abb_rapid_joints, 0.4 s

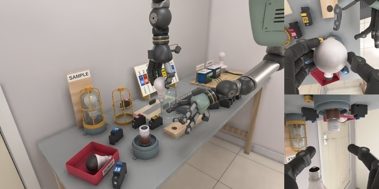R joints 0 29 -74 113 23 -18 -81, 346 116 149, 61 71 -34, -76 65 -1, 57, tips 0 -38 145, 23 100 131, 0 36 146, -23 99 132. L joints 107 29 -113 127 -69 3 164, 399 114 276, 0 0 -100, -93 36 0, 54, tips 0 34 144, 23 -28 146, 0 -37 147, -23 -30 146. Torso joints 911. Base. Camera 34 656 494, 61 -70 -38, -77 -63 -6
T_ROB_R: MoveAbsJ [0.1,29.4,-74.1,113.0,23.1,-18.1,-81.1], vmax, fine, tool0;
T_ROB_R: g_MoveTo 56.6;
T_ROB_R: Set_thumb [0.0,-37.9,145.0];
T_ROB_R: Set_index [23.0,100.1,131.4];
T_ROB_R: Set_middle [0.0,36.4,146.4];
T_ROB_R: Set_ring [-23.0,99.4,132.1];
T_ROB_L: MoveAbsJ [106.6,29.1,-113.4,126.6,-69.2,2.5,163.8], vmax, fine, tool0;
T_ROB_L: g_MoveTo 53.6;
T_ROB_L: Set_thumb [0.0,34.1,144.2];
T_ROB_L: Set_index [23.0,-28.1,145.9];
T_ROB_L: Set_middle [0.0,-37.2,146.7];
T_ROB_L: Set_ring [-23.0,-30.4,146.1];
Set_torso [910.9];
Set_base [0.0,0.0,0.0];

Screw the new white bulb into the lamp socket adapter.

T_ROB_R: MoveAbsJ [0.1,29.4,-74.1,112.8,23.0,-17.9,-81.0], vmax, fine, tool0;
T_ROB_R: g_MoveTo 57.0;
T_ROB_R: Set_thumb [0.0,-38.8,145.2];
T_ROB_R: Set_index [23.0,103.4,128.2];
T_ROB_R: Set_middle [0.0,37.1,146.1];
T_ROB_R: Set_ring [-23.0,103.1,128.3];
T_ROB_L: MoveAbsJ [106.3,42.4,-118.5,126.3,-69.3,-0.8,158.1], vmax, fine, tool0;
T_ROB_L: g_MoveTo 39.0;
T_ROB_L: Set_thumb [0.0,8.6,136.4];
T_ROB_L: Set_index [23.0,-17.9,143.8];
T_ROB_L: Set_middle [0.0,-14.8,142.6];
T_ROB_L: Set_ring [-23.0,-16.5,143.2];
Set_torso [912.0];
Set_base [-0.1,0.1,0.0];
